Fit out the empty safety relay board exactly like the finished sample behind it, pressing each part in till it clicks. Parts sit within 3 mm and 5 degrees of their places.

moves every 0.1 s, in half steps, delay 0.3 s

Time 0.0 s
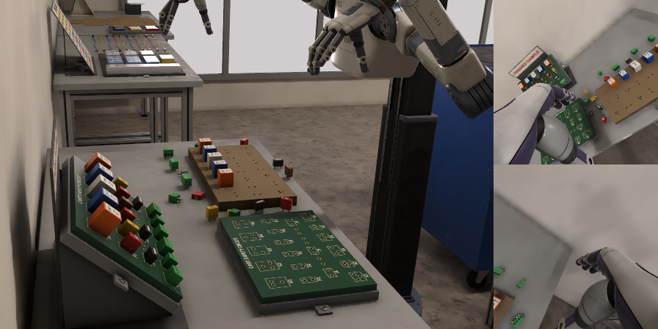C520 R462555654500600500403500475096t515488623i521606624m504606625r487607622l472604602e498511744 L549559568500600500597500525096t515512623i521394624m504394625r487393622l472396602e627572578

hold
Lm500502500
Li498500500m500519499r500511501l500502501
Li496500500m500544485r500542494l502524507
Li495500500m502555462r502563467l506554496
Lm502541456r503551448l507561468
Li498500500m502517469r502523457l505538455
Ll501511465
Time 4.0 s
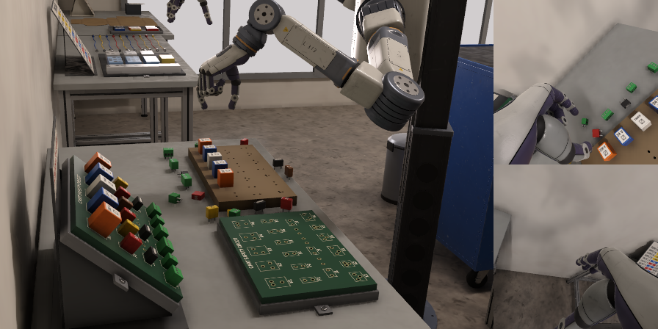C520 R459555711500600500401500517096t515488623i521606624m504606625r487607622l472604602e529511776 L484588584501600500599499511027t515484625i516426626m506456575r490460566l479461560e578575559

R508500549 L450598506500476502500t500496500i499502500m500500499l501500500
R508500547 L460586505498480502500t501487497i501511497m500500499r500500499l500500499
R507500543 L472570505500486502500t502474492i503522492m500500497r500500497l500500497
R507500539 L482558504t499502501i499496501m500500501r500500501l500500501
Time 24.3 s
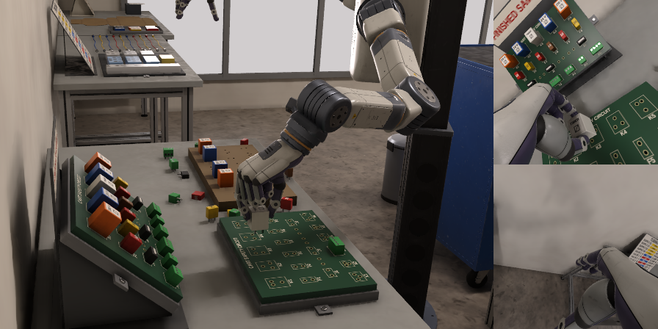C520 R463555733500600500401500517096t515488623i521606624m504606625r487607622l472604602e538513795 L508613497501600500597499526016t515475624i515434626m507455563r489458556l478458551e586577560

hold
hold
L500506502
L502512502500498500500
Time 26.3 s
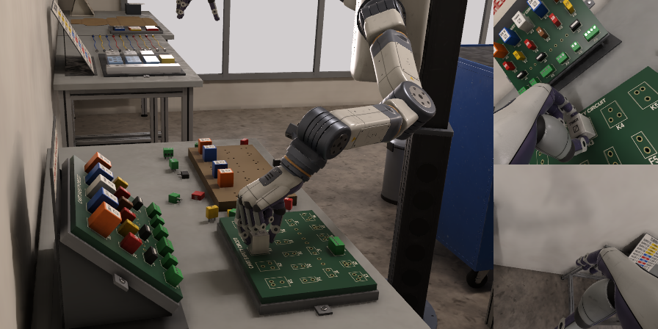C520 R463555733500600500401500517096t515488623i521606624m504606625r487607622l472604602e538513795 L508623496500600499596501527015t515476624i515435625m507455563r490457556l478458551e585581562

L502510500t502480495i503519494
L502496500t502482496i503516495
L500494500t502485497i503515496
Lt501486497i502514496
Li501513496
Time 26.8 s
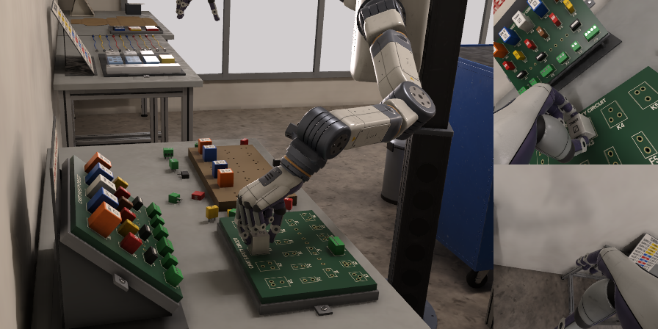C520 R463555733500600500401500517096t515488623i521606624m504606625r487607622l472604602e538513795 L508623496500600499596500527016t514476624i515435625m507455563r490457556l478458551e585580562

Lt500487498i501512497
Lt501488498
Lt501494499i501506499
L502500500t500500499i500501500
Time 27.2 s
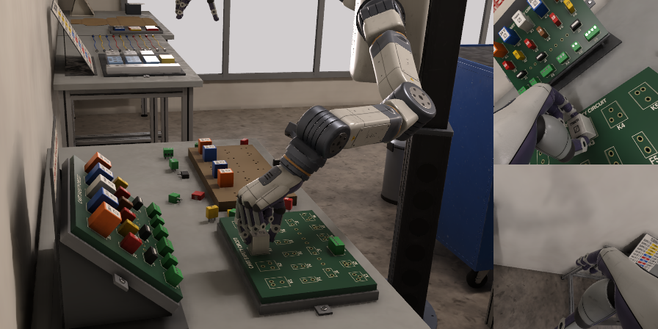C520 R463555733500600500401500517096t515488623i521606624m504606625r487607622l472604602e538513795 L508623496500600500596500527016t515476624i515434625m507455563r490457556l478458551e585580562

Lt500502500i500498500
Lt500504500i500496500
Lt500506500i500492499m500501503r500501502l500501501
Lt500504500m500501507r501503504l501502505
Lt500501500m499501508r500501505l500501503
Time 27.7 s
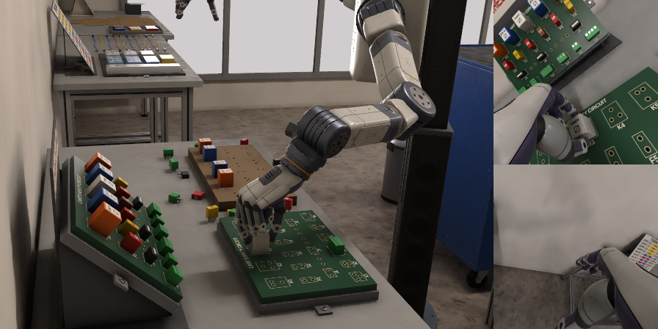C520 R463555733500600500401500517096t515488623i521606624m504606625r487607622l472604602e538513795 L508623496500600500596500527019t515478624i515432626m507455563r490457556l478458551e585580562

Li500499500m499500506r500501503l501502505
L498490502m499500505r500500502l501501504
L499470506m500500503r500500502
L495454525r500500502
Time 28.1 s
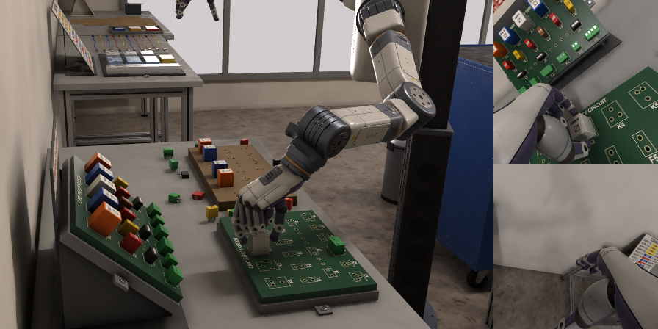C520 R463555733500600500401500517096t515488623i521606624m504606625r487607622l472604602e538513795 L508623496500600500596500527026t515482624i515425625m507456569r490459560l478460554e585580562

L489452556m500500501r500500502l500500502e532504502
L481464589r500500502e542518511
L475478610r500500502e542526517
L474490620r500500502e535530520
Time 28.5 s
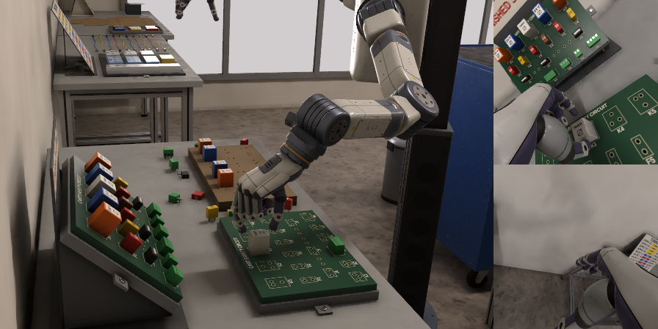C520 R463555733500600500401500517096t515488623i521606624m504606625r487607622l472604602e538513795 L508617499500600499596500527026t515482624i515425625m506457573r490459563l479461558e586580561

L473496624e528528519
L473500624r500501501e522524517
L473502624e516520514
L473502624e507516511
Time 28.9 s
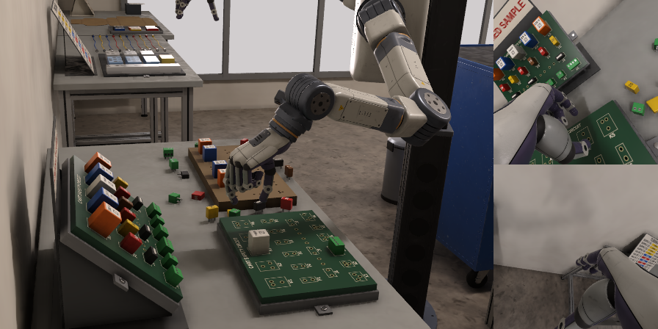C520 R463555733500600500401500517096t515488623i521606624m504606625r487607622l472604602e538513795 L503613520500600499596500527026t515482624i515425625m506457574r490459565l478461560e594584564

L471500624e501514508
L471498624502502502500e493510505
L473500622
L473502622
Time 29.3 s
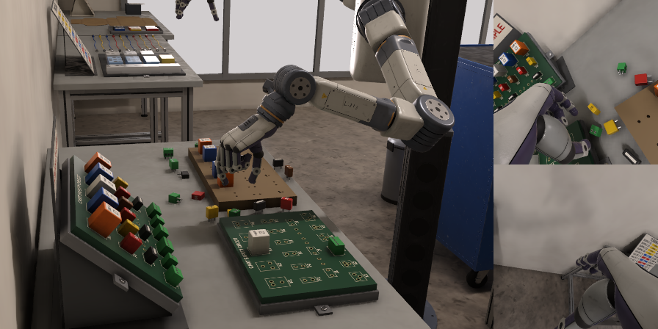C520 R463555733500600500401500517096t515488623i521606624m504606625r487607622l472604602e538513795 L498613544500600499596500527026t515482624i515425625m506457574r490460566l479461560e598588567

L472502620
L475502612
L478504599
L482510583
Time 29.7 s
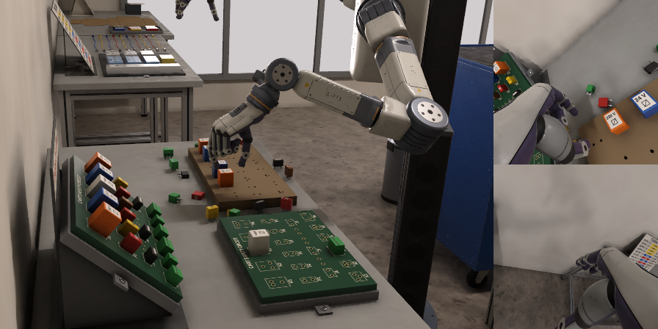C520 R463555733500600500401500517096t515488623i521606624m504606625r487607622l472604602e538513795 L492613568500600499596500526026t515482624i515425625m506457574r490460566l479461560e595590568

L486514566e471496495
L489516546
L495518527
L497516510
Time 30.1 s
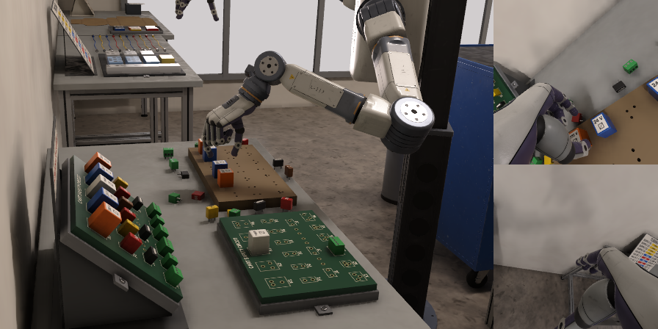C520 R463555733500600500401500517096t515488623i521606624m504606625r487607622l472604602e538513795 L488614586500600499596500526026t515482624i515425625m506457574r490460566l479461560e588590567

hold
L500504500
hold
hold
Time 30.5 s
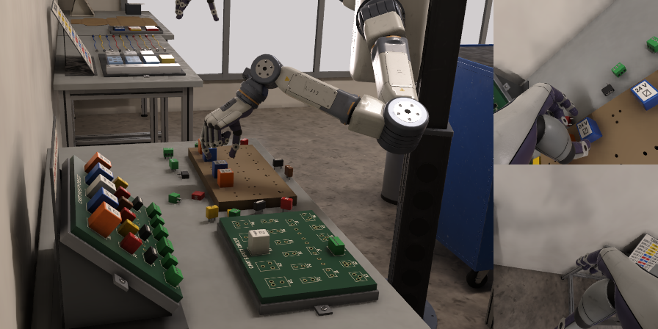C520 R463555733500600500401500517096t515488623i521606624m504606625r487607622l472604602e538513795 L487617591500600500596500526026t515482624i515425625m506457574r490460566l479461560e586590567

L500510500
L500520500
L500530500
L500528500
L500524500
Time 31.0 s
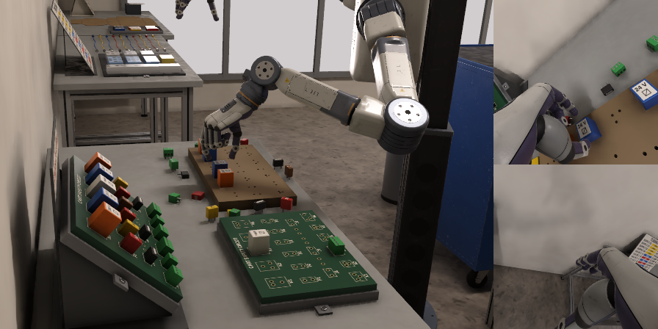C520 R463555733500600500401500517096t515488623i521606624m504606625r487607622l472604602e538513795 L487619591500600500597500526026t515482624i515425625m506457574r490460566l479461560e586590567

L500516500
hold
hold
hold
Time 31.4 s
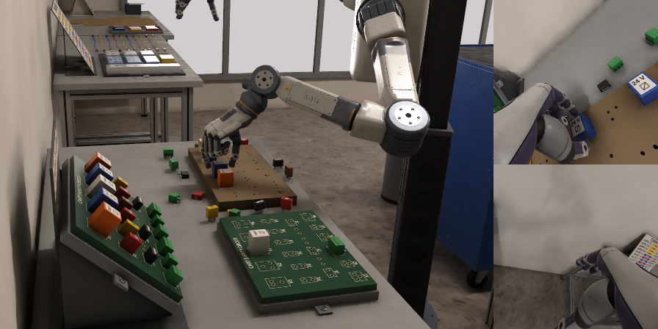C520 R463555733500600500401500517096t515488623i521606624m504606625r487607622l472604602e538513795 L487624591500600500597500526026t515482624i515425625m506457574r490460566l479461560e587592568

Lt500495500i500504500
hold
Lt500495500i500504500
Lt500496500i500504500
Lt500496500i500504500
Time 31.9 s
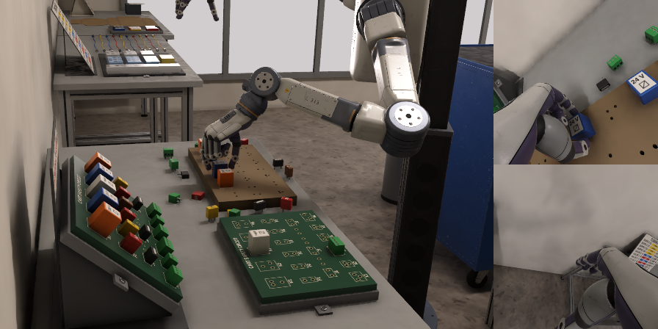C520 R463555733500600500401500517096t515488623i521606624m504606625r487607622l472604602e538513795 L487624591500600500597500526022t515479624i515427625m506457574r490460566l479461560e588592569

Lt500496500i500504500
Lt501500500i500501500
Lt501495499i501505499m500500499r500500499l500500499
Lt501489497i501511497m500500497r500500497l501500497
Lt501486496i502514496
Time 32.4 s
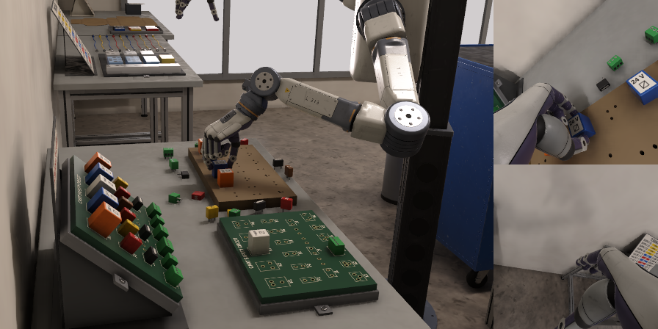C520 R463555733500600500401500517096t515488623i521606624m504606625r487607622l472604602e538513795 L487624591500600500597500526017t515475625i515430625m506457574r490460566l479461560e588592569

Lm500500497r500500497l501499497
L500492500t501486497m500500497r500500497l501500497
L500482500m500500497l500500498
L500466500i501513497m500500497r500500497l500500498
L502452496m500500497l500500498
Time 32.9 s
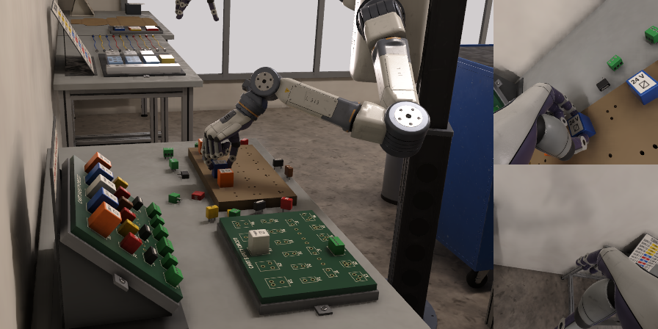C520 R463555733500600500401500517096t515488623i521606624m504606625r487607622l472604602e538513795 L487624591500600500597500526014t515474624i516432625m506457570r490460562l479460556e588592569

L503434477m500500497r500499497l500499498
L511424454
L519432423m500499498l500499498
L524450398m500499498r500499499
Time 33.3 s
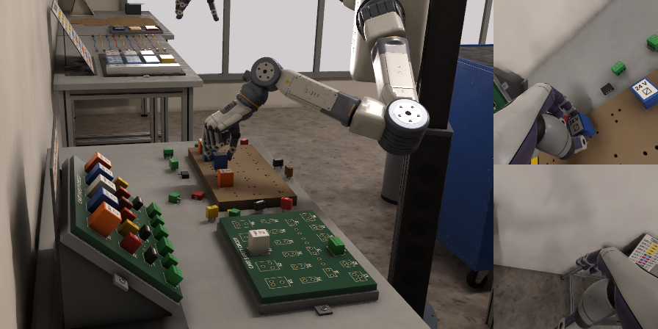C520 R463555733500600500401500517096t515488623i521606624m504606625r487607622l472604602e538513795 L487617591500600500596500526014t515473624i515431625m506457566r490460559l479460554e586591567

L528474384
L529488376
L529498376t500487497i502514497m500499499r499499499l500499499
L529498374e522494499
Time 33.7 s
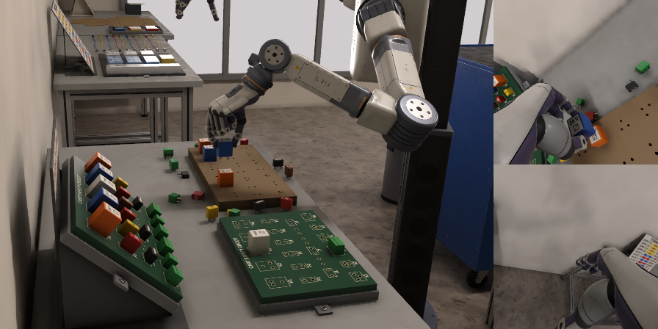C520 R463555733500600500401500517096t515488623i521606624m504606625r487607622l472604602e538513795 L491605575500600500597500526014t515473624i515431625m506456564r490459557l478459552e589588566

L529500374
L529500374
L529500376
L529500376
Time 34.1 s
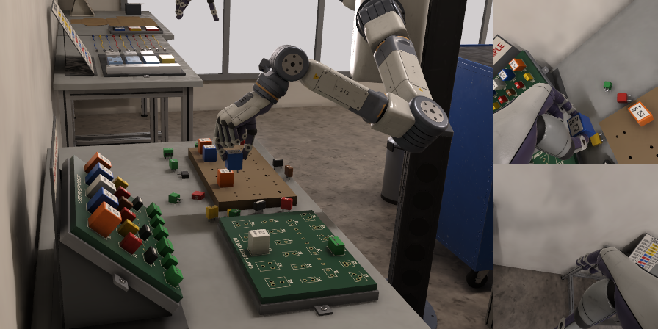C520 R463555733500600500401500517096t515488623i521606624m504606625r487607622l472604602e538513795 L497605551500600500597500526015t515473624i515432625m506455562r490458556l478458551e595589567

L529498376
L529500376
L527500376
L527502376
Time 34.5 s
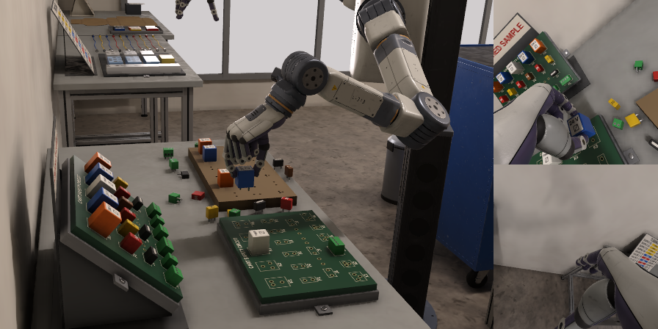C520 R463555733500600500401500517096t515488623i521606624m504606625r487607622l472604602e538513795 L502605527500600501597500526015t515473624i515432625m506455562r490458556l478458551e595586565

L527506378
L526514384
L522528401
L517540421
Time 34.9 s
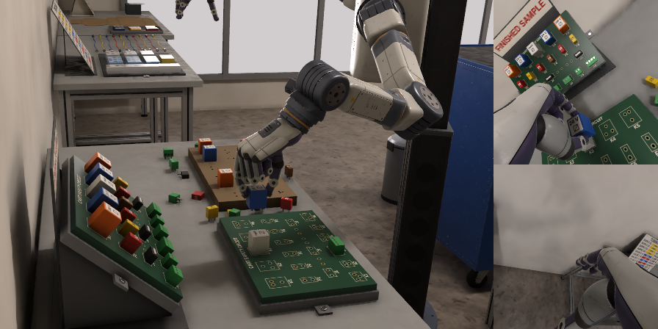C520 R463555733500600500401500517096t515488623i521606624m504606625r487607622l472604602e538513795 L508605503500600501597500526015t515473624i515432625m506455562r490458556l478458551e589580562

L510550452
L505550477
L501544494
L500532498
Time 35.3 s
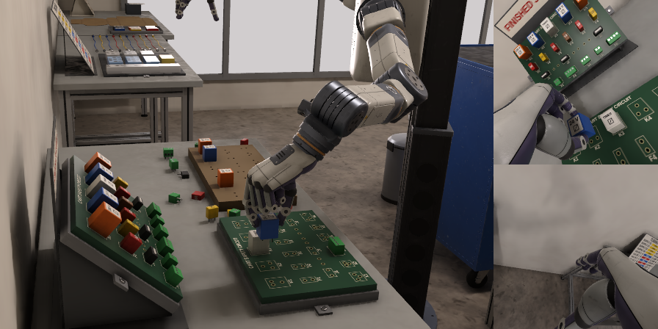C520 R463555733500600500401500517096t515488623i521606624m504606625r487607622l472604602e538513795 L512610486500600501597500526015t515473624i515432625m506455562r490458556l478458551e578570558

L500518500
hold
hold
hold
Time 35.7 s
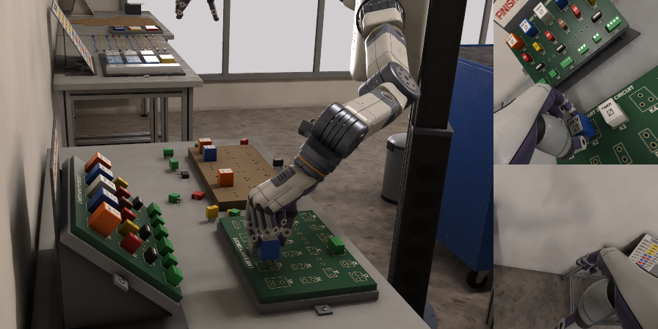C520 R463555733500600500401500517096t515488623i521606624m504606625r487607622l472604602e538513795 L512618483500600500597500526015t514473624i515432625m506455562r490458556l478458551e575569558

L500502498500498500500
L500506498500496502500
L500508498
L500508500
L500510500
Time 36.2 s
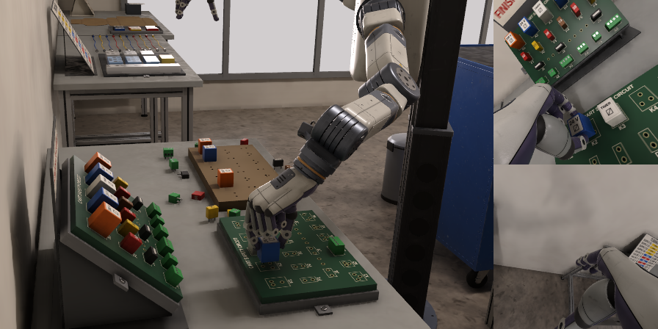C520 R463555733500600500401500517096t515488623i521606624m504606625r487607622l472604602e538513795 L512619483500600500596500527015t514473624i515432625m506455562r490458556l478458551e575570558

L500512502
hold
L500506500
hold
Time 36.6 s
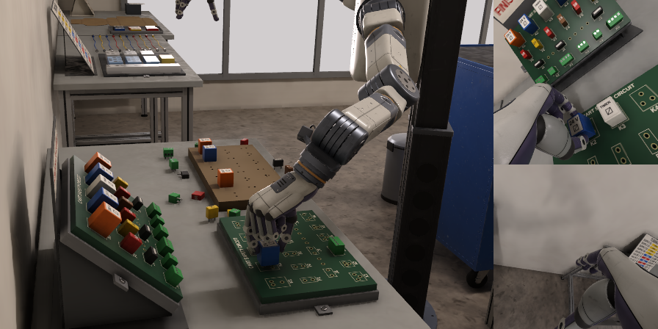C520 R463555733500600500401500517096t515488623i521606624m504606625r487607622l472604602e538513795 L512621483499600500596501528015t514474624i515432625m506455562r490458556l478458551e575571558

hold
hold
L500514500t503480494i503519494r500499500
L500522500t503478493i503521493
